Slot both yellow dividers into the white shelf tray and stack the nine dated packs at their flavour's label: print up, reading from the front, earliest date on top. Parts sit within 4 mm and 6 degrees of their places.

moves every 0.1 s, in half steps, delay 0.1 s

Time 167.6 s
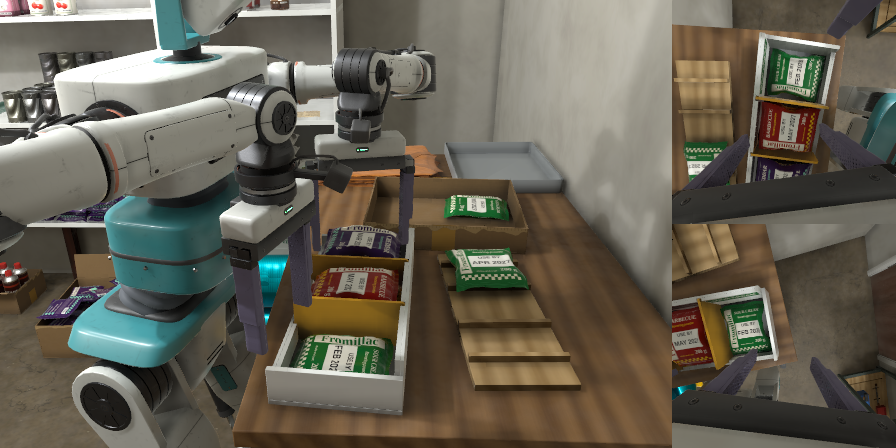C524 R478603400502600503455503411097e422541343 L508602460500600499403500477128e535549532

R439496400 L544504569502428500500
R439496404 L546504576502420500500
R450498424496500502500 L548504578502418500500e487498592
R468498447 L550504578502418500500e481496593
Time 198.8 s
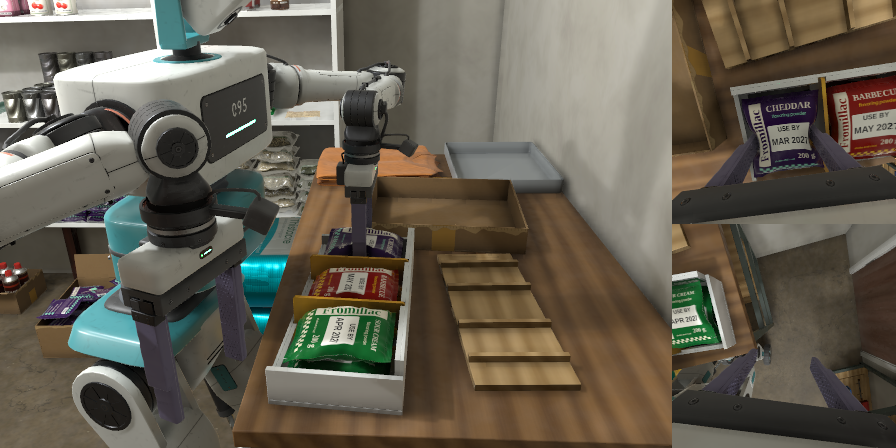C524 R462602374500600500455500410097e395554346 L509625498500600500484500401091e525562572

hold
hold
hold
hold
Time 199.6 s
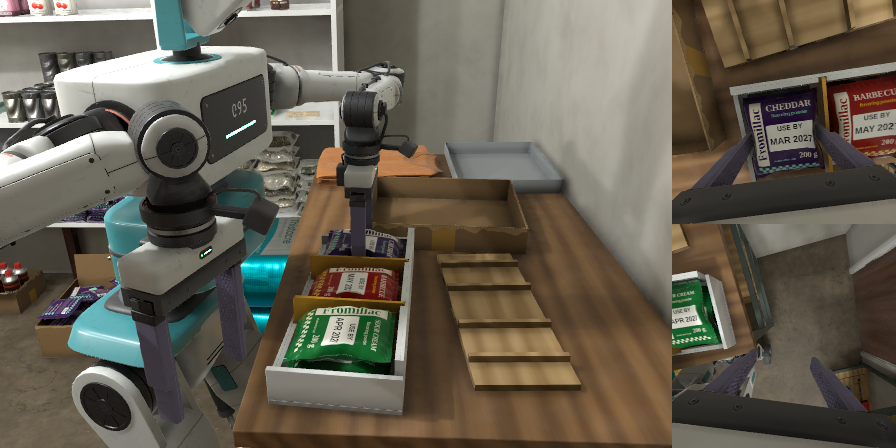C524 R463602374500600500455500410097e395554346 L509625498500600500484500401113e525562572

hold
L500490500
L500480500
L500474500
L500472500500500500494
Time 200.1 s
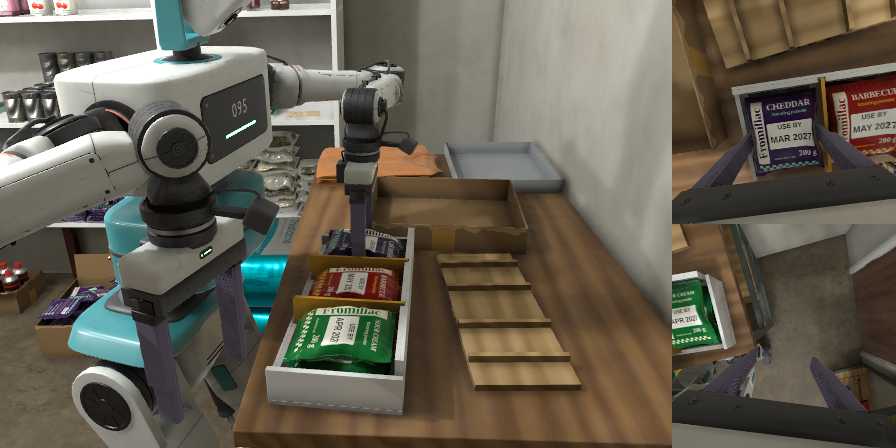C524 R463602374500600500455500410097e395554346 L509622498500600500484500401113e525560572

L500464500
L500450500
L500428500502500500504
L500412500502500500513
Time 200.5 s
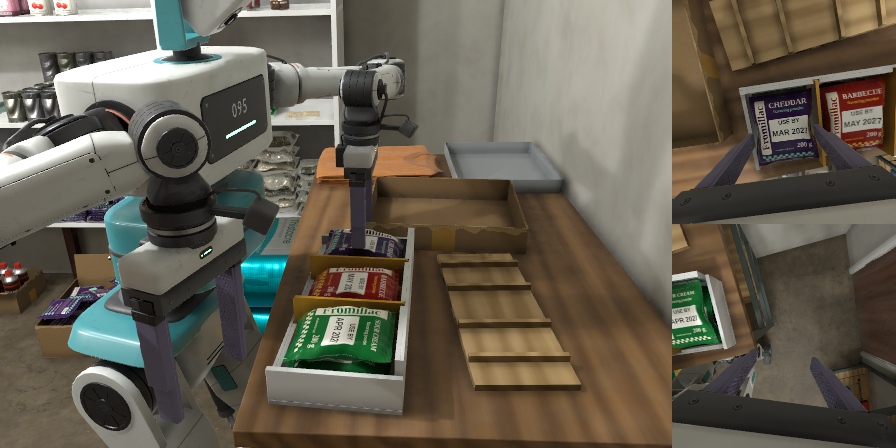C524 R463602374500600500455500410097e395554346 L509612498500600500484500401107e526554570

L500420500
L500444500
L500472500
L500492500
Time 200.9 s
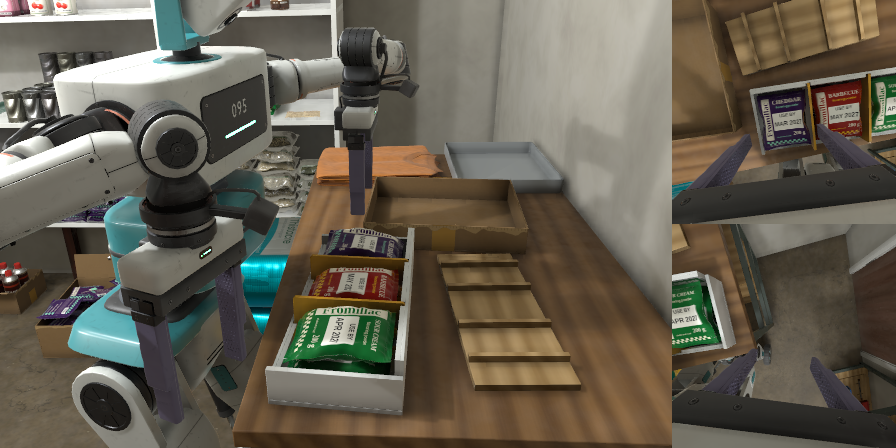C524 R462602374500600500455500410097e395554346 L509597498500600500484500401120e527548569

hold
L500500500
hold
hold
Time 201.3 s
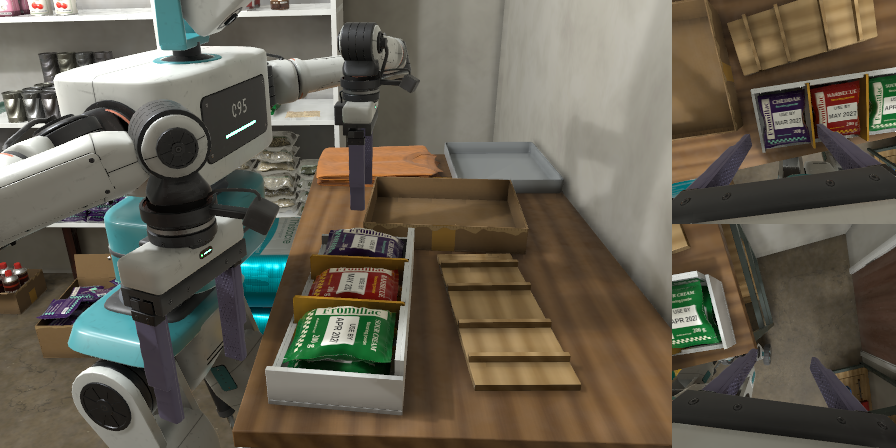C524 R463602374500600500455500410097e395554346 L509597498500600500484500401120e527548568

hold
hold
hold
hold
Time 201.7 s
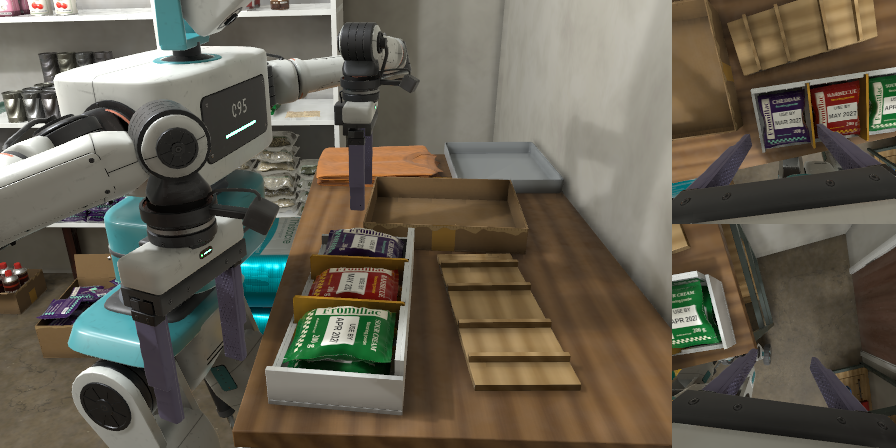C524 R463602374500600500455500410097e395554346 L509597498500600500484500401120e527548568

done
